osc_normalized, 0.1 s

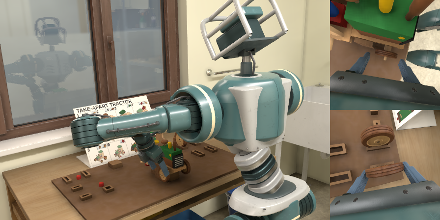R 585 -235 78, 23 42 -88, 97 1 26, 88. L 301 186 86, 1 -41 -91, -100 -3 1, 76. Base. Camera -710 852 640, 79 -55 -25, -58 -81 -4

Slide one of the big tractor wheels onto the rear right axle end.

[-0.078, 0.030, 0.027, 0.003, 0.015, 0.000, -0.42, 0.045, 0.091, 0.052, 0.053, 0.017, 0.070, -0.39, 0.000, 0.000, 0.000]
